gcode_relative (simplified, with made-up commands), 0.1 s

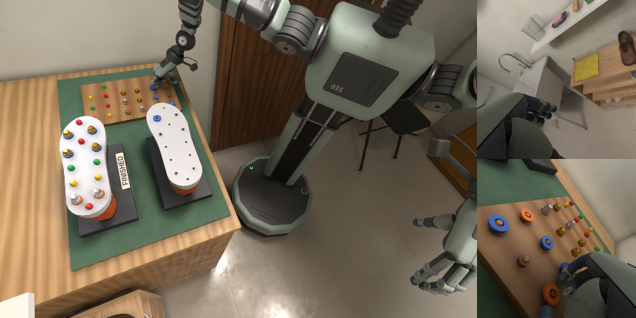R 129 -622 30, 1 0 -100, 77 -64 0, 20, tips 13 17 91, 14 62 92, 5 36 62, -8 34 55. L 545 135 380, 0 0 -100, -100 0 0, 81, tips 13 10 103, 18 -89 104, 3 -89 105, -11 -90 102. Base. Camera 750 -158 737, -53 -8 -84, -38 91 15

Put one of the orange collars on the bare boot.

T1 G91 G1 X0.0 Y0.0 Z0.0 A0.0 B0.0 C0.0 S12.9
T1 M100 (thumb) 0.5 1.5 0.0
T1 M100 (index) 0.0 -1.6 0.0
